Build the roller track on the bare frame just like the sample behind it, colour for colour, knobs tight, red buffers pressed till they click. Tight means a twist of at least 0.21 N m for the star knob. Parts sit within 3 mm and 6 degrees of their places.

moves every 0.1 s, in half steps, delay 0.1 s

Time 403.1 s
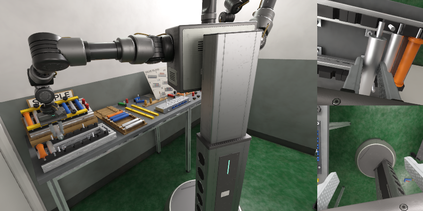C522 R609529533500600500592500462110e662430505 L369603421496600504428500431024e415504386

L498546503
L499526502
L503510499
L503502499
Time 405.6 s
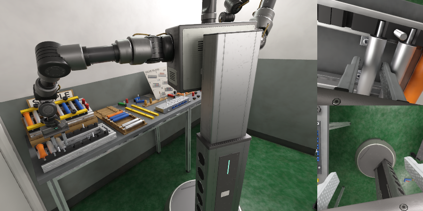C522 R609529533500600500592500462110e662430505 L368619421500600500428500430029e409510396

hold
L500488500
L503466499
L508440510500506500500
L515414532500514500500
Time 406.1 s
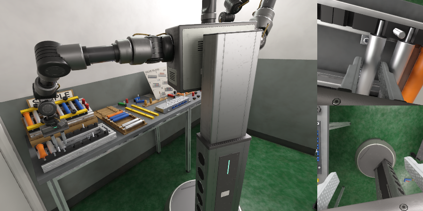C522 R609529533500600500592500462110e662430505 L368616421500600500428500430029e410509395

L525420566500528500500
L539450599500544500500
L548484622498554499500
L551498631498556499500
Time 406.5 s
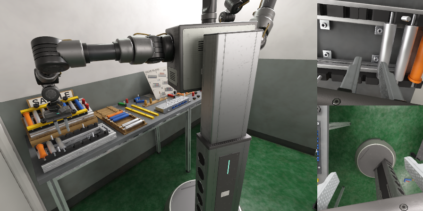C522 R609529532500600500592500462110e661430505 L373602433500600501417500444029e411505393

L551502631500556500500
L552500627500556500500
L552498627500556500500
L552498627500556500500
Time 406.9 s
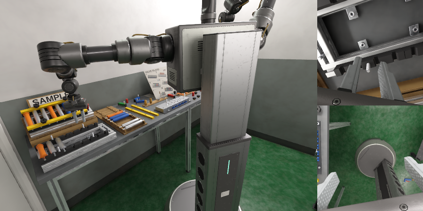C522 R609529533500600500592500462110e662430505 L383602459500600500402500480029e405508408

L552500627501556498500
L550500629501556498500
L550500629500556500500e493514614
L552500627500556500500
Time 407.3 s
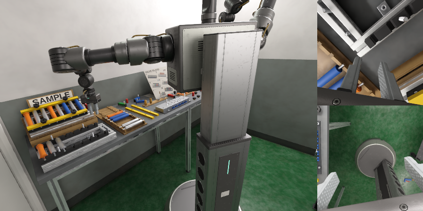C522 R609529533500600500592500462110e662430505 L393602485500600500402500520029e401513428

L549500623500554500500e507502621
L546502611500548500500e513492613
L537506595502542501500e516488598
L531512579502536501500e518496584
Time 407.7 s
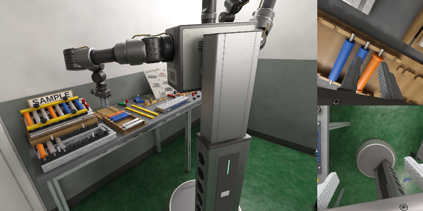C522 R609529533500600500592500462110e662430505 L403602509500600500416501554029e401514452

L526522558500526500500e518506566
L518530541500518500500
L511544527500512500500
L504556512
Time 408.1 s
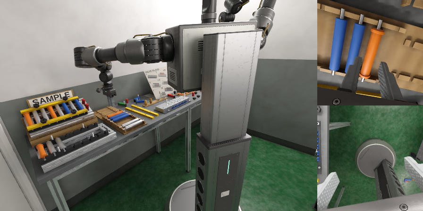C522 R609529533500600500592500462110e662430505 L408606522500600499428501570029e405514467

L501556503
L498540499
L500520500
hold
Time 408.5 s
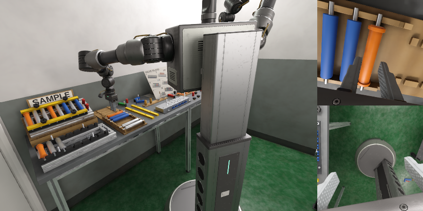C522 R609529533500600500592500462110e662430505 L409616524500600499430501572029e407520470

hold
hold
L498512496
L493526493
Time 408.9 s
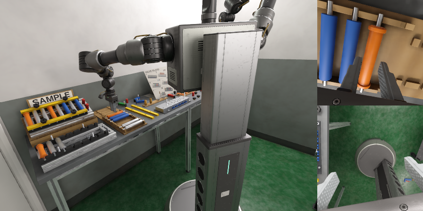C522 R609529533500600500592500462110e662430505 L409617524500600500430500572029e407520470

L492536490
L493538493
L496532495
L498526496
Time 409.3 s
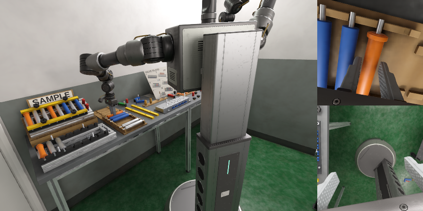C522 R609529533500600500592500462110e662430505 L407624522500600500430501572029e407523470

hold
hold
hold
L500500500502500501485
hold
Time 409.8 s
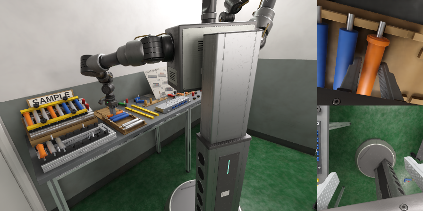C522 R609529533500600500592500462110e662430505 L407627522500600500430500572029e408525470

hold
hold
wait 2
L498480499
L498458496498502499500
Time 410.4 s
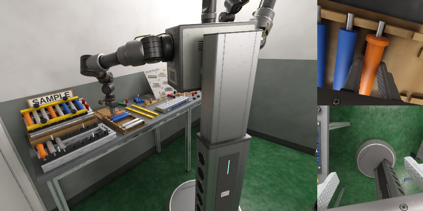C522 R609529533500600500592500462110e662430505 L407627522500600500430499572024e408525470

L495422487500508500500
L491398474500514500500e479442457
L479390452500524500500e475436437
L471400432499534497500e475442423
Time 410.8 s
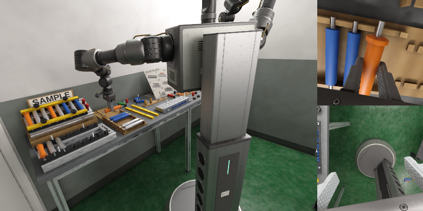C522 R609529533500600500592500462110e662430505 L405610519499600500435499576024e405518465

Re499500502 L463422409498544496500e479452406
L457444396497552498500
L453466388497558498500
L451482384498560499500
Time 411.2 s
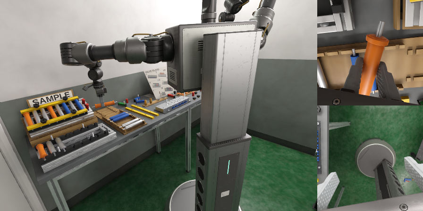C522 R609529533500600500592500462110e662430506 L398596500501600499463501593024e401508446

L448492380499562497500
L450498381499562497500
L448500380499562497500
L450500381499562497500
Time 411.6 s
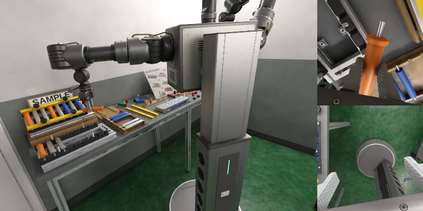C522 R609529533500600500592500462110e662430505 L388594476503600498505502600024e401509425

L450500381499562497500
L452500385499560497500
L455504392499556497500
L461508404499550497500e517486451
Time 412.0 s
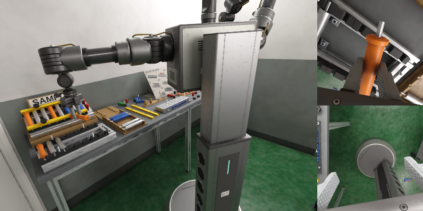C522 R609529533500600500592500462110e662430505 L378595453504600497545501589024e405511407

Re500502500 L467514420501542498500e512474467
L473522433500534500500e511472481
L481538453500524500500
L488552468500516500500
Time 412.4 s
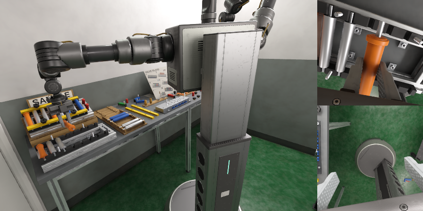C522 R609529533500600500592500462110e662430506 L371599437504600496568500574024e407507400

L497562483500510500500
L501560491
L503544499
L503524499
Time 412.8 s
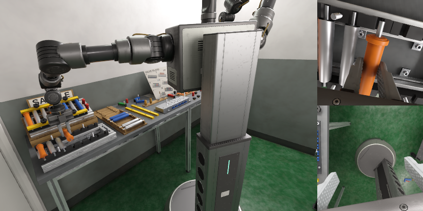C522 R609529533500600500592500462110e662430506 L371611434504600496572500569024e407508402

L502508501
L503502499
L500500500
hold
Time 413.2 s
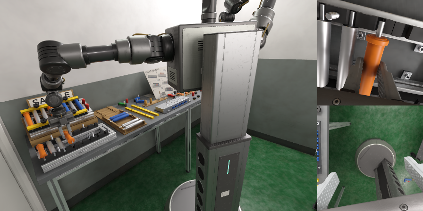C522 R609529533500600500592500462110e662430506 L371613434504600496572500570024e406508403

hold
L502504501
L502508501
L499510502
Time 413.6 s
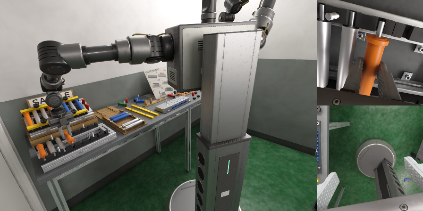C522 R609529533500600500592500462110e662430506 L371614434504600496572500570024e406509403

L496508502
L498510503503500502500
L502512501505500503500
L503516499505500506500
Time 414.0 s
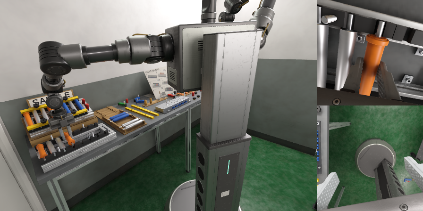C522 R609529533500600500592500462110e662430506 L370616434503600497572500569024e406509405

L501518498505500506500
L501512498
hold
L500500500
